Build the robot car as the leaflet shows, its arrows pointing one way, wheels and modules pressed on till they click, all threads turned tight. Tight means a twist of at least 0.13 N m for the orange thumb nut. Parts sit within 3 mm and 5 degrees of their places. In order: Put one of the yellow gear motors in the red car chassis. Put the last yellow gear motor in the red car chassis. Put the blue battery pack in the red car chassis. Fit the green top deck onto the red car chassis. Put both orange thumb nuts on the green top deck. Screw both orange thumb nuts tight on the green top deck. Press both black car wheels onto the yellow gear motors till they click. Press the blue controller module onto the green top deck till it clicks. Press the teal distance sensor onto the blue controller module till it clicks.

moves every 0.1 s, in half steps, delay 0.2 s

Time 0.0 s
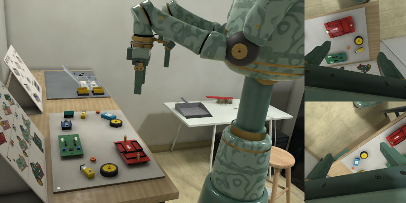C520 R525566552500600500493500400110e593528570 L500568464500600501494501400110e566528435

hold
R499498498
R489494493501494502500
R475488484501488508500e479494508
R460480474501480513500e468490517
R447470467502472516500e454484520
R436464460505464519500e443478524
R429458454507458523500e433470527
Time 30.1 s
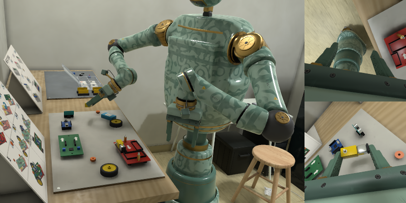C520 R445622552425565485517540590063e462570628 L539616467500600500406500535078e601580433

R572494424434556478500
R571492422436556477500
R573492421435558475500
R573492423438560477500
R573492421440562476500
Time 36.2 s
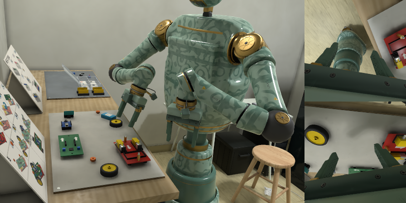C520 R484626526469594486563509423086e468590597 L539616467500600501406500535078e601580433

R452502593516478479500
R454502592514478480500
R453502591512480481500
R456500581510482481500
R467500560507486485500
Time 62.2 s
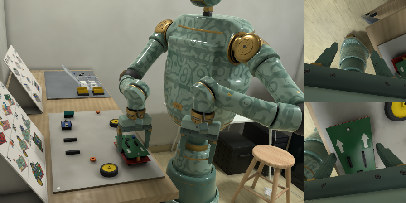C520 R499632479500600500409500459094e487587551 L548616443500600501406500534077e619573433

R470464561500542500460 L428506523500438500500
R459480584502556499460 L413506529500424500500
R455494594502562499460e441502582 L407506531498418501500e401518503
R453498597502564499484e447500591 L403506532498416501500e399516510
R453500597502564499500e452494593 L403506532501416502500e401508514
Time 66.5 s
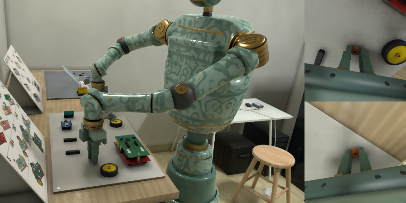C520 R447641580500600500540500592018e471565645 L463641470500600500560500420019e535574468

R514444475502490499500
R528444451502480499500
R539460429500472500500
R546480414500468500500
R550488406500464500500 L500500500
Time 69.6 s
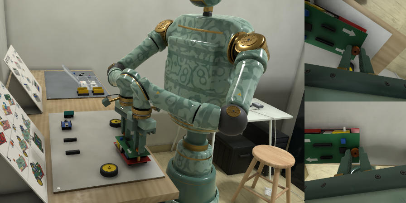C520 R489629499500600500440500580018e471585569 L503628469500600500560500420019e570581440

hold
L501500502
hold
R500500500
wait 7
R500500500500508500500 L501500502500508500500
R500500500501550502500 L501500502500550500500
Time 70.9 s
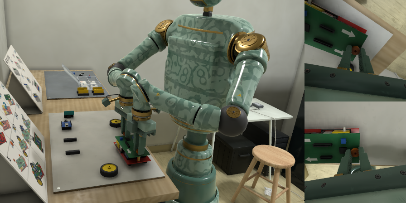C520 R489629499500600500440500580017e471585569 L503629469500600500560500420018e570581440

R501502502501594502500e494494500 L501500502500596500500
R501502502501616502500 L501500502500616500500
R501504502501622502500 L501500502500620500500e502516512
R501504502501620504500e495492498 L502500499499620498500
R501504502503618503500 L502500499499620498500
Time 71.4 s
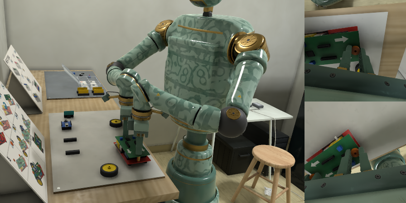C520 R489629499501600500506500600017e469584569 L503629469500600500495500400018e570582440

R501504502503620501500 L502500499499620498500
R501504502501622502500e496492500 L501500497499622498500e502512510
R501504502501620502500 L501500497500620500500
R501504502503620501500 L501500497498620501500
R501504502503620501500e495492498 L499500498498620501500e502514512
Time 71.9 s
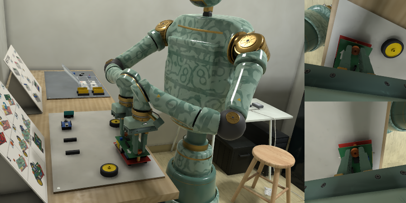C520 R489629499500600499592500539017e467580569 L503629469500600500408500461018e570586443

R501504502501622502500 L499500498498620501500
R501504502501620502500 L499500498500620500500e502514512
R501504502501620502500 L499502498499622498500
R501504502501620502500e496492500 L499502498498620501500
R501502502503604501511 L499502498500602500510
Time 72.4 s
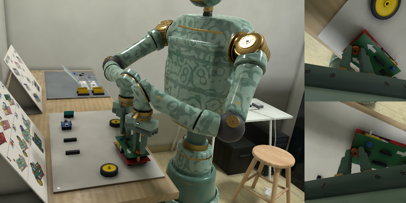C520 R489629499500600499567499426017e465576568 L503629469500600500433500575018e571589446

R501496502503520501500 L500502500500520500500e500506504
R501488502500430500500 L498500501500432500500
R503486501499388498500e504508500 L501498502499388503500e499490492
R503492501499378498500e509514501 L500498500498378501500
R502498499500378500500e511516500 L501500502500380500500
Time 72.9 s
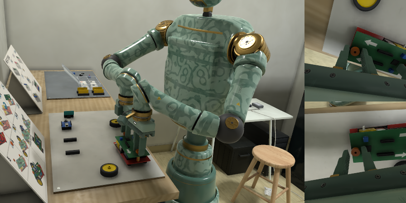C520 R489627499500600500562500421028e464576568 L503629469500600500439500579028e571590447

R500500500500380500500 L500500500501380502500
R500500500499380498500 L500498500501378502500
R500500500499380498500 L502498499500380500500e499490492
R500500500499378498500 L501498502500380500500
R501500502500380500500e511516500 L501500502501380502500
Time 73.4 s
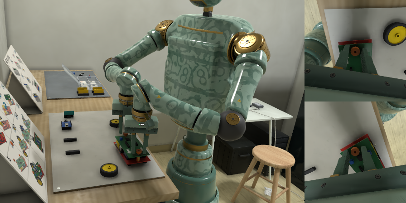C520 R489627499500600500595500533028e467580568 L503629468500600499405500467028e571586444

R503500501500380500500 L500500500501380502500
R502500499499380498500 L500500500503380501500
R500502500499378498500e513516501 L501498502502378499500e498490494
R500506500499378498500 L501498502500378500500
R500508500500380500500 L501500502500382500500
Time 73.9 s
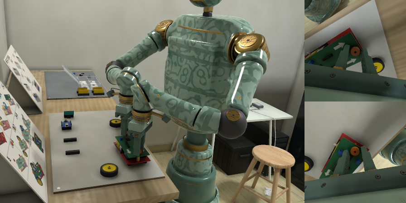C520 R489627499500600500522500597028e469582568 L503629469500600500478500403028e570583441

R500510500500396500482e516520503 L502500499501398502482
R500506500500480500500 L502498499500478500500
R503504501498570501500 L501498502500568500500e501510508
R501502502499612503500 L500498500500612500500
R501502502501622502500e494492500 L501498502500622500500
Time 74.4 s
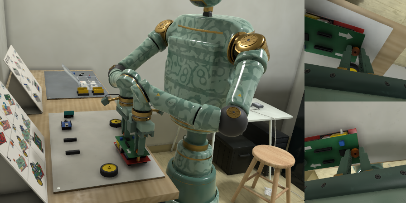C520 R489629499500600501461499592018e472586569 L503629469500600500539500408018e570581440

R501502502501620502500 L501500502499620498500e500514511
R501502502501622502500 L501498502499622498500
R501502502501622502500 L501500502500622500500
R501502502500622500500e493492498 L500500500500620500500e502514510
R501502502500622500500 L501500502499620498500
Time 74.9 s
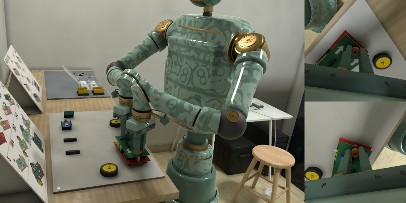C520 R489629499499600500574501568018e469583569 L503629469500600500426500433018e571585443

R501502502500620500500e495492498 L501500502499620498500e501514513
R501502502503620501500 L501500502500620500500
R501502502503622501500e495492498 L501500502502622499500
R501502502501622502500 L501500502501622497500
R501502502501620502500 L501500502499620498500e501514513
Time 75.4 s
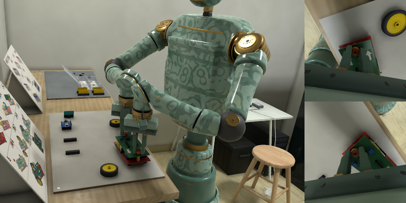C520 R489629499500600500593500462018e467580568 L503629469499600500408500538018e571588445

R501502502501622502500 L501500502500620500500
R501502502501614502500e496494500 L501500502500612500500e503514514
R501502502501570502500 L501500502500570500500
R501502502501526502500 L501500502500526500500
hold
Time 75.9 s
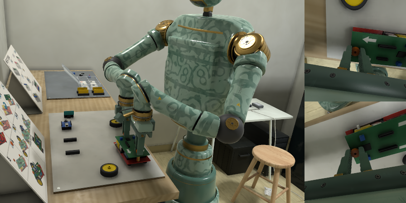C520 R489629499500600500524500403018e466578568 L503629469499600500476500597018e571591448

hold
R501494502500448500510 L500500500502450499510
R501486502499398498500 L500498500502400499500
R500486500499382498500e504506499 L500498500500382500500e498490490
R500492500500380500500e510512498 L501498502498382501500
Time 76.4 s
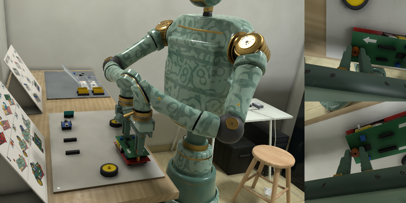C520 R489628499500600500553500415028e465578568 L503629469500600500447500585028e571590446

R502498499502378499500e511514500 L501498502500380500500
R500498500499380498500 L500498500501380502500
R500500500499380498500 L502498499500380500500
R500500500499380498500e511514500 L502498499500380500500e498488490
R500500500500378500500 L500498500500378500500
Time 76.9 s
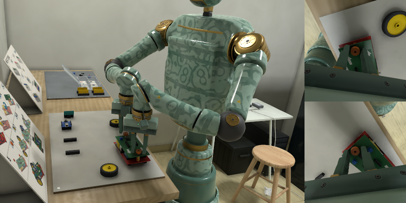C520 R489627499500600500600500499028e467580569 L503629469500600500400500501028e571587445

R503498501500380500500 L501500502500380500500
R503498501500380500500e513514499 L500498500501380502500e500490494
R500500500499380498500 L500500500501380502500
R500504500499382498500 L500500500500382500500
R500506500499380498500e515518501 L500498500500380500500e497490493
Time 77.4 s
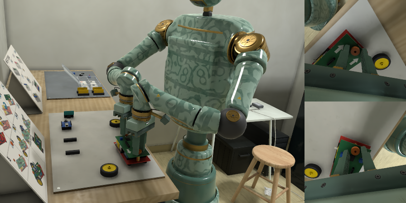C520 R489627499500600500543500590028e470584569 L503629469500600500457500410028e570584442

R500510500500378500500 L501498502501378502500
R500510500500396500482 L501500502501396502482
R503506501500482500500e507508502 L502500499500482500500
R501502502498570501500 L500498500500570500500e502510506
R501502502498612501500 L501498502501612497500
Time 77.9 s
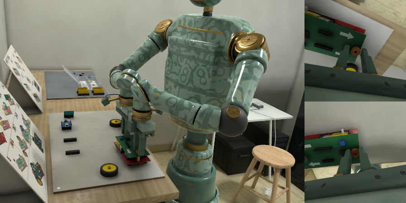C520 R489629499500600501449499586018e474588569 L503629469500600500551500414019e570581440

R500502500501622502500e491492499 L501500502499622498500
R500502500501622502500 L501500502500620500500
R502502499501622502500e493492498 L501498502500620500500e502514512
R502502499501624502500 L501500502500620500500
R500502500500624500500e494492500 L501500502500620500500
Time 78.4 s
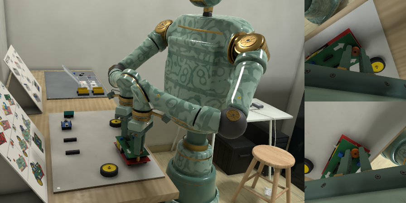C520 R489629499500600500546500589018e472586569 L503629469500600500452500412018e570583441

R500502500500624500500 L501500502499620498500e500514511
R500504500501624502500 L501500502499622498500
R500504500501622502500e494490500 L500500500500620500500
R500504500501622502500 L500500500500620500500
R501504502501622502500e494494502 L500500500500620500500e501514513
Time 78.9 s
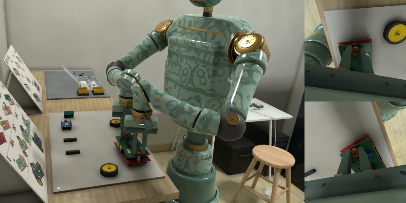C520 R489629499500600500599500485018e469583569 L503629469500600500401500516018e571587445

R501504502501624502500 L500500500500620500500
R501504502501624502500 L500500500500620500500e501514513
R501504502501614502500 L498500501499610498500
R501504502501572502500e498498501 L498500501500570500500
R501504502500528500500 L498500501500528500500
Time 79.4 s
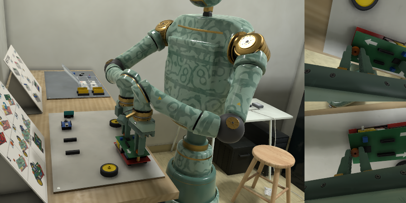C520 R489629499500600500532500405018e467580568 L503629469500600500469500595018e571590447

R501504502500506500500
hold
R501502502500494500510 L501500502500490500510
R501494502500452500500 L501500502500450500500e502498499
R501486502500406500500 L500498500499404503500
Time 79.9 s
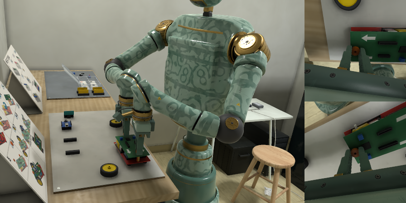C520 R489629499500600500521500402018e467580569 L503629469500600500481500598020e571591448

R500488500499386498500e504506499 L500498500499384503500
R500494500499380498500e508514499 L502498499500380500500
R500498500499380498500 L500500500502382499500
R500498500500380500500 L500498500500380500500e499488492
R502500499500378500500 L503498501500378500500
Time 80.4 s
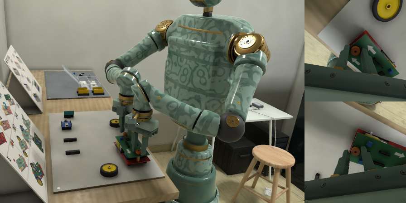C520 R489627499500600500594500466028e468582569 L503629469500600500406500534028e571588445

R502500499500380500500e513514499 L501498502501380502500
R500500500499380498500 L500500500501380502500
R501500502499382498500e513516499 L500500500500382500500e497492493
R500498500500380500500 L500498500500380500500
R500500500500380500500 L501498502500380500500
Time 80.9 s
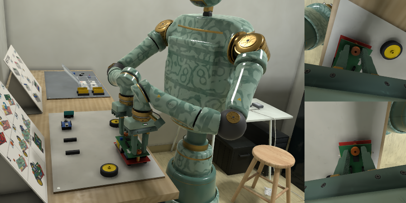C520 R489627499500600500578500562028e471585569 L503629469500600500422500438028e571585443

R500502500500378500500e515516501 L503500501501378502500e499490492
R502506499499380498500 L500500500501380502500
R503510501499378498500 L501500502503380501500
R500510500500396500482e519518504 L501498502502396499482e499492496
R500508500500480500500 L500498500500478500500
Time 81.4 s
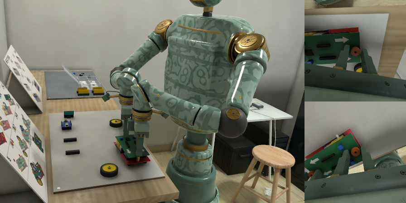C520 R489628499500600500478500598028e474589569 L503629469500600500522500402028e570582441

R500502500500570500500 L501498502500570500500
R501502502501612502500e492494501 L501498502500612500500
R501502502501622502500 L499500503500622500500
R503502501501624502500e492492501 L499498503500624500500e501516513
R502502499501624502500 L499498503499622498500
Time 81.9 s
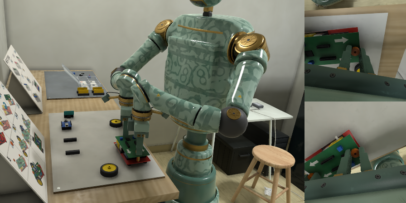C520 R489629499500600500503500600019e475590569 L503629469500600500496500400019e570582440

R502502499501622502500e494492500 L499500503499622498500
R502502499501624502500 L501500502500624500500
R500502500501622502500e494494500 L501500504500622500500e504516511
R500504500499622503500 L501500504500622500500
R500504500499624503500 L500500504502624499500
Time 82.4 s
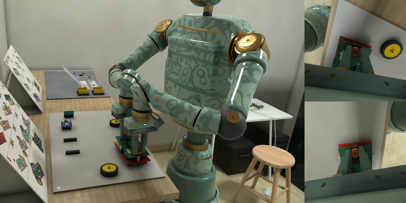C520 R489629499500600500596500530019e472586569 L503629468500600499404500471019e571586444

R500504500501624502500e494494500 L499500503501624497500e501514513
R500504500501620502500 L501500502499620498500
R500504500501622502500e494494500 L501500504500620500500
R500504500501622502500 L501500502500622500500e501514513
R498504501501614502500 L501500502499616498500
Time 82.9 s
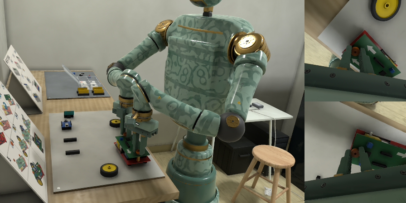C520 R490629499500600500568500427018e470584569 L503629469499600500432500573019e571589446

R498504501501572502500 L501500502499572498500
R498502501501528502500
hold
hold
R498494501500452500510e504506500 L500500500500450500510e498498501
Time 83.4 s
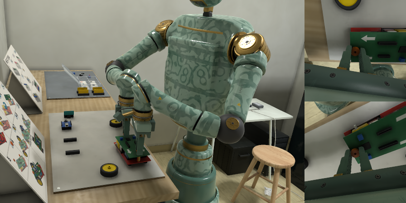C520 R490629499500600500520500402018e468582569 L503629469499600500481500598019e572591447

R498486501500402500500 L500500500500400500500
R503486501500380500500 L500498500500380500500
R503494501499378498500e509510501 L500498500500380500500e496488491
R502500499499378498500 L500500500500380500500
R500500500499380498500 L501500502500380500500
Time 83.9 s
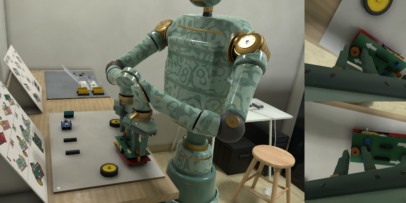C520 R489627499500600500578500437028e469583569 L503629469499600500422500563029e571589446

R500498500500380500500e513514499 L500498500500378500500e499490492
R500498500500382500500 L500498500500380500500
R501500502499378498500 L501498502501380502500
R500500500499378498500e513514501 L503500501501380502500e501490491
R500500500500380500500 L500500500500380500500
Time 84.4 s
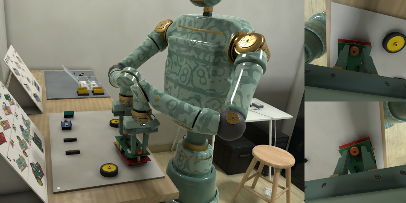C520 R489627499500600500590500543028e472586569 L503629469500600500410500457029e570586444

R502500499500380500500 L500500500500378500500
R500502500499382498500e517518500 L500498500500380500500e499490492
R500506500499378498500 L502498499501380502500
R500510500499378498500 L503498501501380502500
R502510499500396500481 L501498502500396500481
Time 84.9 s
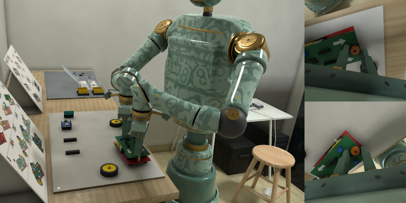C520 R489628499500600501501499600028e476590569 L503629469500600500499500400029e570583441

R501506502498482501500e510510503 L500500500502480499500e499502503
R501502502498570501500 L500500500502568499500
R501502502500612500500e494496502 L501500502500614500500
R501502502501620502500 L501500502500622500500
R501502502501622502500e492492501 L501500502500622500500e502516512
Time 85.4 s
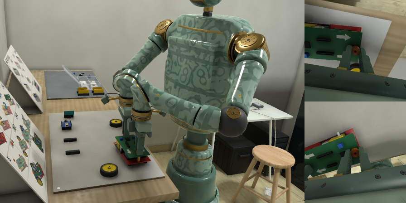C520 R489629499500600500482500598019e478592569 L503629468500600500519500402018e570582440

R501502502501624502500 L501500502500622500500
R501502502501622502500e492494501 L500500500499620498500
R501502502500622500500 L500500500499620498500
R501502502500620500500e492494501 L500500500500620500500e502514512
R501502504501622502500 L500500500500622500500
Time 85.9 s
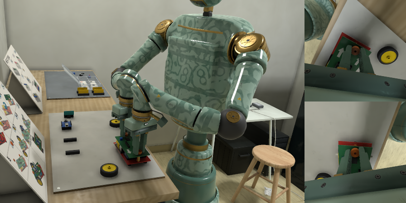C520 R489629499500600500581500559019e476590569 L503629469500600500419500441018e570585442

R501502504501622502500e492494501 L500500500500622500500e502514512
R501502502501622502500 L500500500499620498500
R501502502501620502500e493492498 L500500500499620498500e502514512
R501502502501620502500 L500500500500622500500
R501502502501620502500e494492500 L501500502500622500500
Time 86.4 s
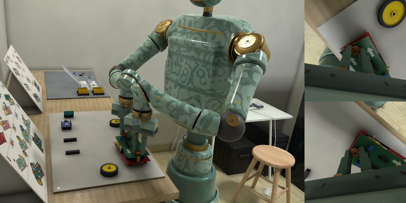C520 R489629499500600500588500452019e473588569 L503629469500600500412500548018e571588445

R501502502503614501500 L501500502500612500500
R501502502503572501500 L501500502500570500500
L501500502500526500500
R501502502500504500500
hold
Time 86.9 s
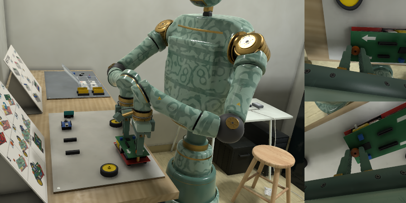C520 R489629499500600500520500402019e471585569 L503629469500600500480500598018e571590447

hold
R501494502500448500510e504504499 L501500502500450500510e500500500
R501486502500398500500 L501500502500400500500
R502486499499382498500e507506497 L500500500500382500500
R502494499501380497500e512512498 L500500500500380500500
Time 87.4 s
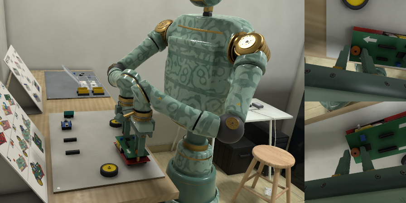C520 R489629499500600500543500410029e471585569 L503629469500600500457500590028e571590447

R500498500502380499500 L500500500500380500500
R500498500500378500500 L500498500500378500500e499490492
R500500500499380498500 L500498500500380500500
R501500502499382498500e515516501 L501500502500382500500
R500498500500380500500 L501500502498380501500
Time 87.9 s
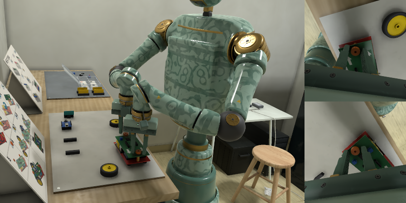C520 R489628499500600500600500500029e473587569 L503629469500600500400500501028e571587445

R502500499500380500500 L503500501500380500500e499492492
R500500500499380498500 L500498500501380502500
R501500502499380498500e498500501 L500498500501380502500
R500502500500382500500 L500498500500380500500
R500506500500380500500 L501498502500380500500e498490494
